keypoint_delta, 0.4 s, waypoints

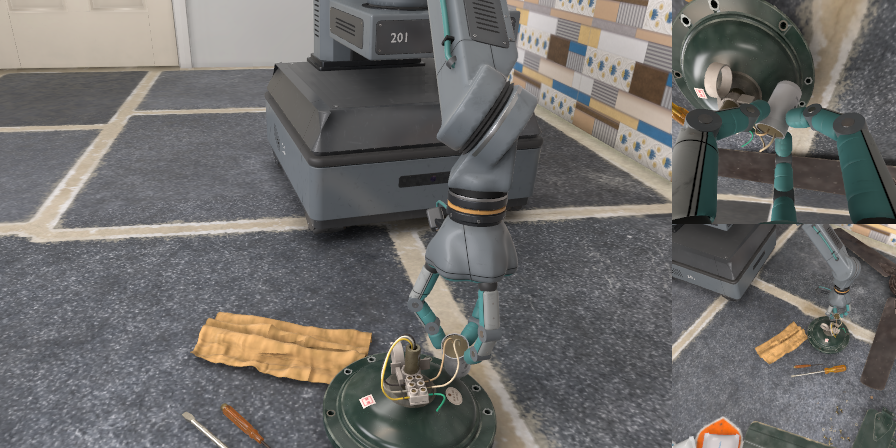R 146 405 519, 0 100 -10, 97 -2 -25, 22, tips 0 -23 146, 9 6 141, -20 11 146. Camera 527, 0 45 89, 100 -1 0

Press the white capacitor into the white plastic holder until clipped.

R508499506468489496441502529t499522488i494496496m523476481
